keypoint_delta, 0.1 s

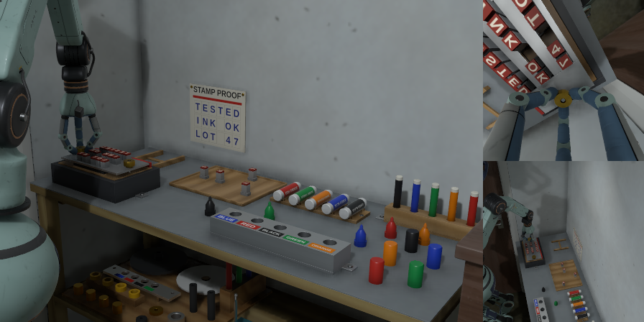R -415 435 1511, 0 100 0, -97 0 22, 22, tips 0 -19 146, 15 10 146, -17 10 146. Base. Camera 517, 0 29 96, 100 -1 0

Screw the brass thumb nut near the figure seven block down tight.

R501500500480500491519500508t500509496i488494494m514490492 B500500500
